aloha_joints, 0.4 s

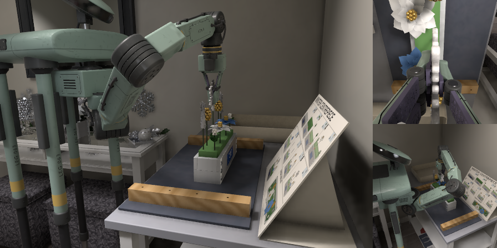R joints 38 120 -57 111 133 -100 168, 517 200 250, -2 8 -100, -99 -17 1, 5. Torso joints 605. Base. Camera 899 -707 383, -46 86 -22, 88 47 -3
[0.661, 2.101, -1.003, 1.937, 2.316, -1.743, 2.940, 0.04, 0.605, 0.000, 0.000, 0.000]

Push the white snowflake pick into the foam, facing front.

[0.665, 2.095, -1.002, 1.947, 2.311, -1.735, 2.942, 0.23, 0.605, 0.000, 0.000, 0.000]
